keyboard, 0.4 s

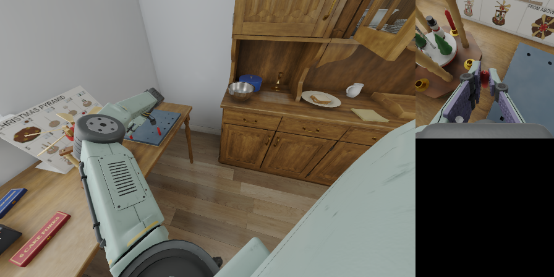R -424 470 565, -71 69 -15, -20 0 98, 12. Base. Head -35 43. Camera 598, 0 68 73, 100 0 0

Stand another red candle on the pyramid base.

> a45 f16 s46 q9 j1 x4
